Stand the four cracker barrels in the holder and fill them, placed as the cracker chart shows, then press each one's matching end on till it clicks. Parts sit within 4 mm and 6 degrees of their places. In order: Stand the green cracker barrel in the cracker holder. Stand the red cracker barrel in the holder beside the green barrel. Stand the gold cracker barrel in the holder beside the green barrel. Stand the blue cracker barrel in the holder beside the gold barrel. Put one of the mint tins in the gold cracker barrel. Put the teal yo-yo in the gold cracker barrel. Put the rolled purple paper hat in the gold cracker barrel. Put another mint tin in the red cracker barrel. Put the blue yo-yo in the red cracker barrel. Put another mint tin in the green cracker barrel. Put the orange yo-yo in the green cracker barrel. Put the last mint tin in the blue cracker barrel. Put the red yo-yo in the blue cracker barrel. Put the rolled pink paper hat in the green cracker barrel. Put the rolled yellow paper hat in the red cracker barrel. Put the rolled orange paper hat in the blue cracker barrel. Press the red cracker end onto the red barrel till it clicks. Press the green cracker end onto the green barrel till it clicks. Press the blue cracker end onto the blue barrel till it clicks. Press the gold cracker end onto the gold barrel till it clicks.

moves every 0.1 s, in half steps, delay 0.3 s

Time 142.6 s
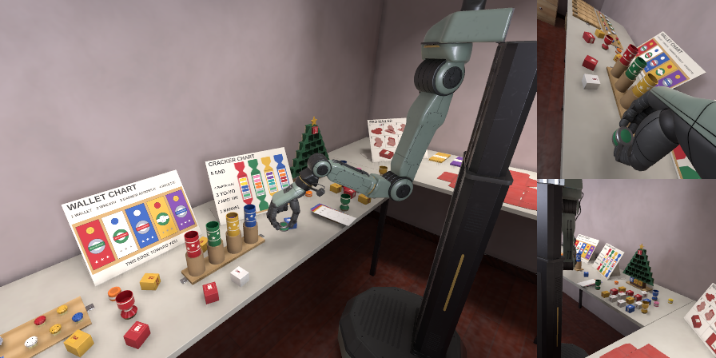C524 R508644472500600500400500497031t519532648i531582650m508582650r487550570e614620494

R414450476500508500500
R409460475500510500500
R405472476500512500500
R404480476500510502500
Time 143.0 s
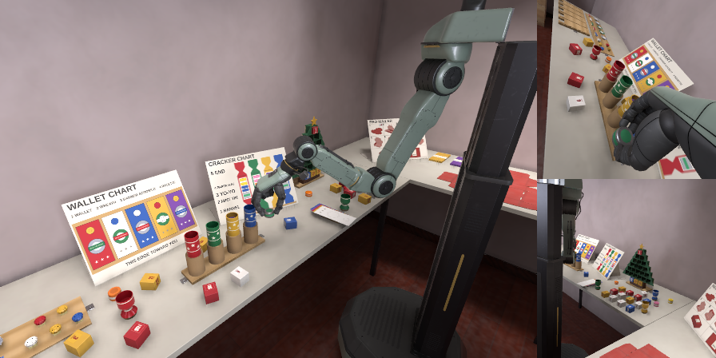C524 R492629469500600500400500502031t519532648i531582650m508582650r487551568e593612489

R405488476501510504500
R409496475501510504500
R416502478498510502500
R425508480498508502500
